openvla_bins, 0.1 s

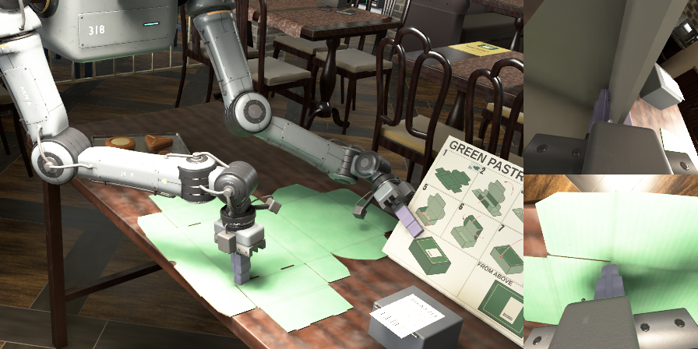R -41 207 1313, 4 91 41, -75 -24 61, 0. L 344 125 1425, 37 68 -63, -67 -28 -69, 7. Base. Camera 1545, 9 -90 -43

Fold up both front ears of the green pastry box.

127 129 128 127 130 129 0 131 130 124 128 123 126 1 128 128 128
